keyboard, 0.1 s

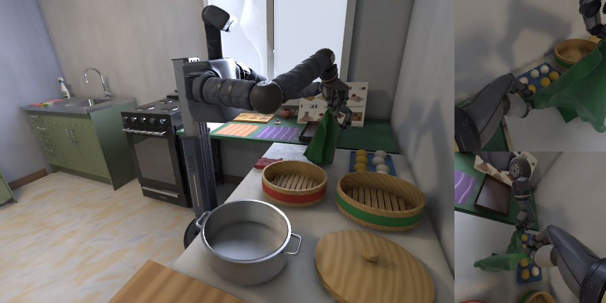R 407 246 940, 0 100 0, 80 0 61, 0, tips 15 54 119, 24 54 125, 4 51 123, -12 50 122, -28 52 109. L 495 369 1040, -28 90 -33, -77 0 64, 0, tips 15 -45 122, 22 -54 125, 4 -55 124, -13 -51 122, -28 -52 109. Base. Camera 521, -3 39 92, 100 8 0

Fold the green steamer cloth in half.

R> d1 s1 q1 L> d2 r6 w4 i1 l1
